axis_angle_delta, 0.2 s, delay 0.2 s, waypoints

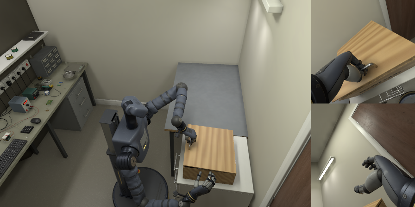R 558 -214 288, 22 94 27, 67 -34 66, 73, tips 15 3 125, 21 91 125, 4 91 125, -13 91 122, -27 93 108. L 437 72 191, -3 0 -100, -100 -5 3, 0, tips 15 -44 122, 22 -50 126, 5 -47 123, -13 -47 122, -27 -56 109. Base. Camera 521 -973 1517, -22 71 -67, 97 23 -7

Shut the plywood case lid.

right position: 0.0 0.0 0.0; gripper: 7.3; thumb: 0.0 0.0 0.0; index: 0.0 0.0 0.0; middle: -0.1 0.0 0.0; ring: 0.0 0.0 0.0
left position: -0.2 0.0 -1.5; rotation: 0.12 -0.99 0.01 1.3; gripper: 0.0; thumb: 0.5 -3.1 -1.9; index: -0.3 2.3 -1.1; middle: 0.0 0.6 -0.3; ring: 0.0 0.0 0.0; little: 0.0 0.1 0.0
base: 0.0 0.0 0.0
